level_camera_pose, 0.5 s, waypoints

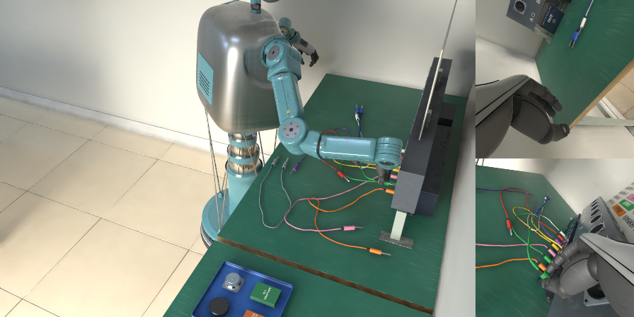R 421 948 1072, 6 100 1, 41 -3 91, 7, tips 16 35 124, 21 57 125, 4 57 125. L 292 981 1973, 12 94 32, -93 0 36, 25, tips 15 -27 124, 21 -66 125, 4 -67 125. Base. Camera 1114, -3 62 79, 100 4 0
R605737518506600501541497591007t500500500i500500500m500500500 L573745743512594532407500536025t500500500i500500500m500500500 B500500500

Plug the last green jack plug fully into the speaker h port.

R608737517497598483540517590000t501522492i500485494m500494497 L573745743512594532407500536024i500499500m500499500
